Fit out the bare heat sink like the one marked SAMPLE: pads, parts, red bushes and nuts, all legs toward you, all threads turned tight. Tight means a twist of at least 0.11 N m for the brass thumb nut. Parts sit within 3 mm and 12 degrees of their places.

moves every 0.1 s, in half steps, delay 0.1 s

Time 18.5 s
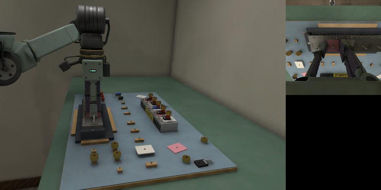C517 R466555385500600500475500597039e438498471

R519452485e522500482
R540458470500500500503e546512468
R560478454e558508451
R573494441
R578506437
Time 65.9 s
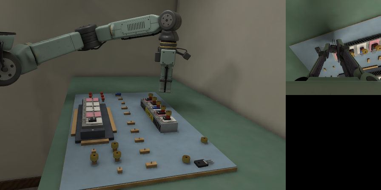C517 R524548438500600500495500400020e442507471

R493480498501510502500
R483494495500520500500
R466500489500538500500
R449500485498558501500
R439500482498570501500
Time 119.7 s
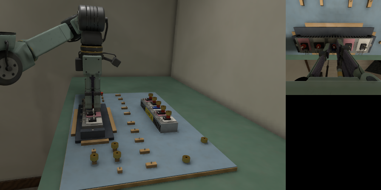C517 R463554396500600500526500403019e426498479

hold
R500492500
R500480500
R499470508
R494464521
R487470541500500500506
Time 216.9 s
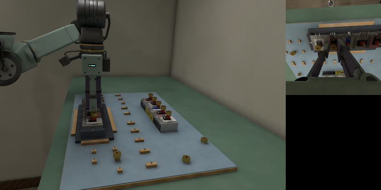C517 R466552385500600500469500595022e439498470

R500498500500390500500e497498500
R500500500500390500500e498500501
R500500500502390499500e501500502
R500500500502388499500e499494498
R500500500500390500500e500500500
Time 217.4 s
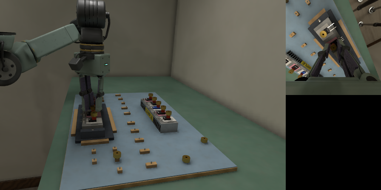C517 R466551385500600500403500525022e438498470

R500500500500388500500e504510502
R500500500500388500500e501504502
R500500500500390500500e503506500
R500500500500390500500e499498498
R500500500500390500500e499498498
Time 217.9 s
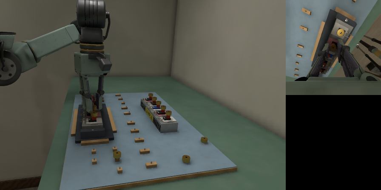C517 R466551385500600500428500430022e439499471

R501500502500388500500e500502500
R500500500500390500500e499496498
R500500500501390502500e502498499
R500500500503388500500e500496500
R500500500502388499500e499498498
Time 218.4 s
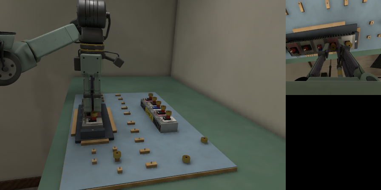C517 R466551385500600500522500403022e438498470

R500500500500392500500e500502500
R500500500500388500500e496494501
R500500500500390500500e496492498
R500500500500404500487e497496500
R500500500500478500500
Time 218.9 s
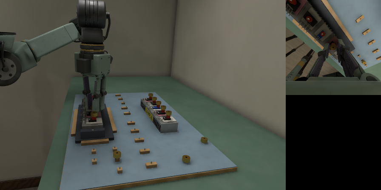C517 R466552385500600500594500466022e438497470

R500500500500562500500e523542502
R500500500500604500500
R502500499500612500500
R502500499500612500500e514526499
R502500499497612500500e504514502
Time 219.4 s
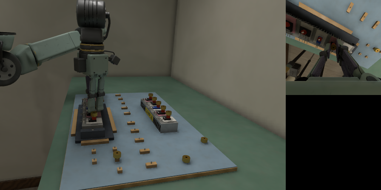C517 R466552385500600501557501418015e442506470

R502500499497612500504e500500497
R502500499499612498500e497494500
R502500499499610498500e498500501
R502500499500612500500e499494498
R500500497498614501500e504508499
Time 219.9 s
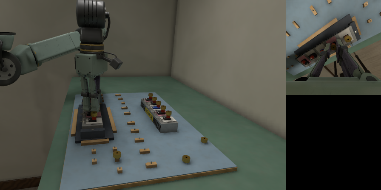C517 R466552385500600500460500408015e443507471

R500500497498610501500e501504502
R500500497498610501500e503504500
R500500497498612501500e500498500
R500500500498610501500e496494501
R500500500498612501500e500502500
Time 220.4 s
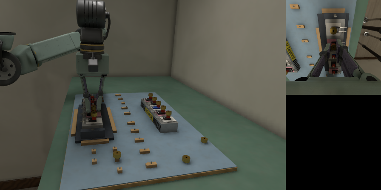C517 R466552385500600501401500486015e443507470

R500500500498610501500e498498501
R500500500498612501500e504508499
R500500500500610500500e502502499
R500498500500610500500e502502499
R500498500500610500500e500498500
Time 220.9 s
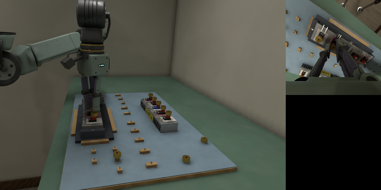C517 R466552385500600500436500577015e443508470

R500498500500610500500e497492500
R500498500498610501500e498500501
R500498500498612501500e497498503
R500498500500612500500e504506499
R500498500499612498500e500500500
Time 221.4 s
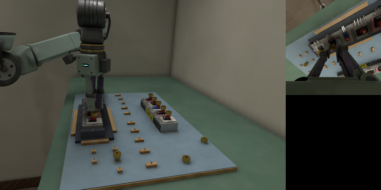C517 R466552385500600500532500595015e443507470

R502498499500610500500e506510501
R502498499500606500500
R502498499500566500500
R502498499499526498500
hold
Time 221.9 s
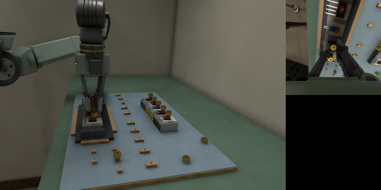C517 R466552385500600501590500543015e445512470

hold
R502498499500498500510
R502500499500498500507
hold
hold
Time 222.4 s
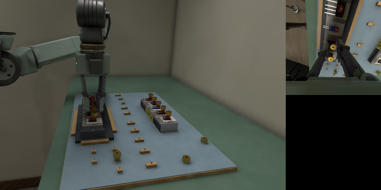C517 R467552385500600501590500543022e446512470

R500500500500492500500
R500500500500456500500
R500500500500414500500
R498500501500394500500e471446506
R498500501500388500500
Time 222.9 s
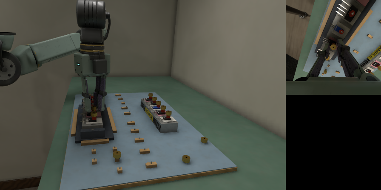C517 R466552385500600500566500575022e444508470

R500498500500390500500
R500500500500390500500e484474500
R500500500500390500500e493488501
R500500500500390500500e498498501
R500500500502390499500e501502502
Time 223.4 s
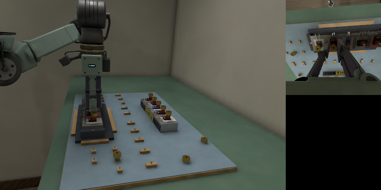C517 R466552385500600500471500596022e438498470

R500500500502392499500e497496500
R502500499500390500500e500502500
R500500500500390500500e504510502
R500500500500388500500e501506502
R500500500500390500500e501506502
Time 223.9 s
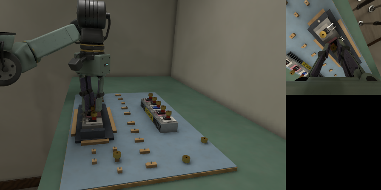C517 R466552385500600500404500527022e439498470

R500500500500390500500e500500500
R500500500502390499500e500498500
R500500500502390499500e500500500
R500500500500390500500e497498500
R500500500500388500500e501502502
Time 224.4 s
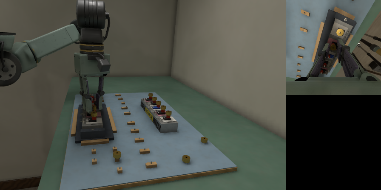C517 R466552385500600500426500433022e439499470

R500500500500390500500e500498500
R500500500500390500500e500500500
R500500500500388500500e500502500
R500500500500390500500e499496498
R500500500500390500500e502502499
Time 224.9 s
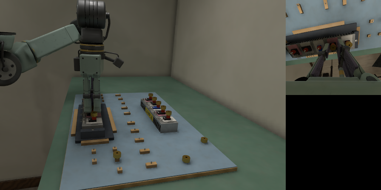C517 R466552385500600500517500402022e438498471

R500500500500388500500e499498498
R500500500500392500500e500498497
R500498500501390502500e490478498
R500500500501404502478e489476496
R501500502500478500500e506512501
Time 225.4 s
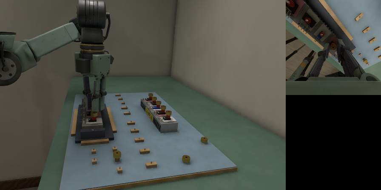C517 R466552385500600500592500462022e438497470

R500500500500560500500
R500500500500600500500
R502500499500610500500e528554500
R502500499499612498500e518540500
R502500499497608500500e507520502
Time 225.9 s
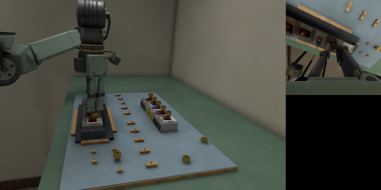C517 R466552385500600501554501416015e442505470

R502500499497610500500e497500503
R502500499500610500500
R500500497500610500500e503502500
R500500497498610501500e500498500
R500500497498608501500e497492500
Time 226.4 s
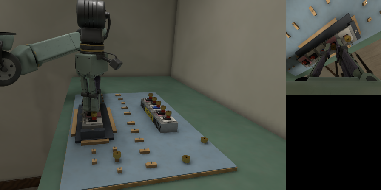C517 R466552385500600501458501409015e443508470

R502500499498610501500e503508500
R499500498497608500500e502506499
R499500498497610500500e497500503
R499500498498608501500e498498501
R499500498500608500500e497494500
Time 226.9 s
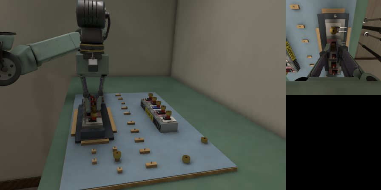C517 R466552385500600500401500485015e443507471

R500500500498612501500e503506497
R500500500498610501500e500500500
R500500500500610500500e502502499
R500500500500610500500e499496498
R500500500500610500500e497494500
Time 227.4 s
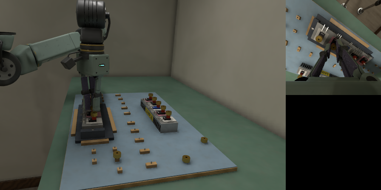C517 R466552385500600500434500575015e443507471

R500500500500610500500e502500499
R500500500500610500500e503502497
R500500500500606500500e503504500
R503500500500580500500
R503500500500552500500e498498501
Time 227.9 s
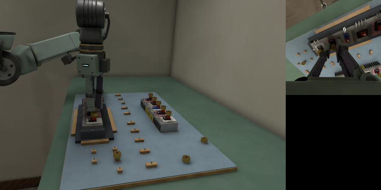C517 R466552385500600500522500597016e443507471

R500500500500530500500e490480500
R500500500500516500500
R500500500500508500500e494490502
hold
hold
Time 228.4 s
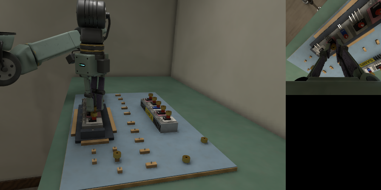C517 R466552385500600500541500591015e442505471

R500500500500512500500
R500500500500524500500
R500500500500524500500
R500500500500516500500
hold
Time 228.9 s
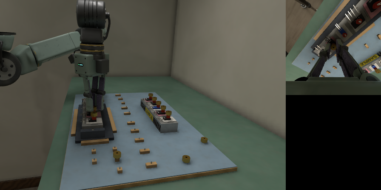C517 R466552385500600500553500585016e443507470

hold
R500500500500512500500
R500500500500522500500
R500500500500522500500
R502500499500516500500
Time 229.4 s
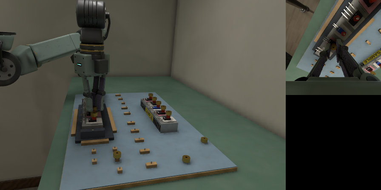C517 R466552385500600500562500578015e444509470

hold
hold
R502500499499502498510
R502500499499502498508
hold
